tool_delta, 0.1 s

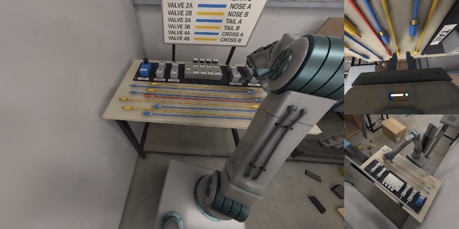R 514 409 470, 66 75 -7, 10 0 100, 25. Base. Camera 454, 0 79 61, 100 0 0

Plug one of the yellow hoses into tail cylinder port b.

R482493520499500499500 B500500500
